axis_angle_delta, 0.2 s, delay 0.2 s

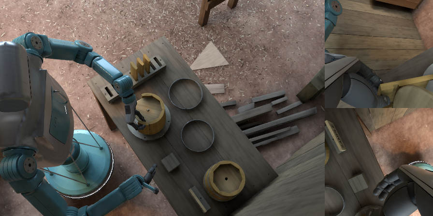R 505 -230 231, 55 72 -42, -26 -33 -91, 29, tips 15 24 124, 21 69 125, 4 69 125. L 467 6 166, 61 -24 -76, 34 94 -2, 10, tips 15 -34 125, 21 -59 126, 5 -60 125. Base. Camera 498 -487 1683, 4 35 -94, 100 -8 2

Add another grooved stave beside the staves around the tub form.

right gripper: 3.0; thumb: 0.0 0.0 0.1; index: 0.0 0.0 0.0; middle: 0.0 0.0 0.0
left position: 0.2 0.5 -0.6; rotation: -0.98 0.16 0.10 1.3; gripper: 0.0; thumb: 0.1 -1.7 -0.6; index: -0.1 1.2 -0.4; middle: 0.0 0.5 -0.2
base: 0.0 0.0 0.0
